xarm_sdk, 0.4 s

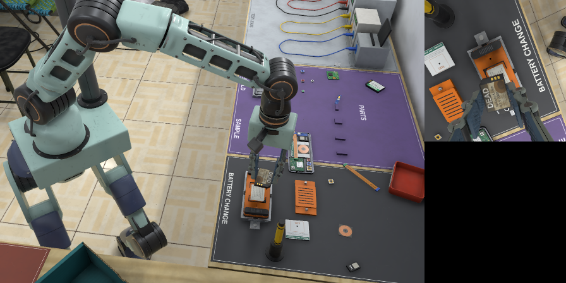R 445 367 95, 0 -1 -100, -78 -62 1, 39. Base. Camera 899 -98 856, -58 39 -72, 56 83 0
arm.set_servo_cartesian([444.6, 366.9, 94.9, 179.6, -0.1, -51.3])
arm.set_gripper_position(240)
base.move(0.0, 0.0, 0.0)

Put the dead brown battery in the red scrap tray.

arm.set_servo_cartesian([461.2, 421.8, 144.3, 179.7, -0.5, -91.8])
arm.set_gripper_position(205)
